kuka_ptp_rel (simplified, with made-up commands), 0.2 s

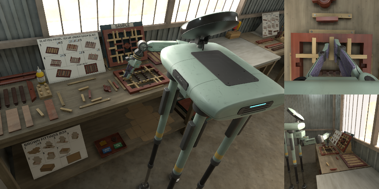R joints 48 106 -81 124 -61 65 -27, 574 211 57, -9 41 -91, 98 20 0, 13. Torso joints 578. Base. Camera -547 612 861, 70 -34 -63, -35 -93 11

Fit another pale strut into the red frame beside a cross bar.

PTP_REL {A1 0.06, A2 -0.11, A3 -0.67, A4 0.41, A5 -0.73, A6 -0.72, A7 0.62}
GRIP(0.0)
